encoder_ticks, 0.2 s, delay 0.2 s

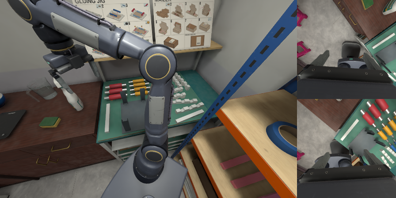R joints -21 12 5 65 -20 111 20, 401 -195 384, 0 0 -100, 0 -100 0, 110. L joints -27 25 0 49 -19 114 20, 458 146 392, 0 0 -100, 0 -100 0, 110. Torso joints 477. Base. Head -58 49. Camera 14 -66 638, 35 -56 -75, -85 -53 0
1814,2180,2105,2792,1816,3308,2270,110,1739,2336,2044,2601,1827,3347,2277,110,477,0,0,2048,1389,2604

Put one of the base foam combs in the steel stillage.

1854,2171,2079,2806,1828,3287,2271,110,1739,2336,2044,2601,1827,3347,2277,110,477,0,0,2048,1391,2603
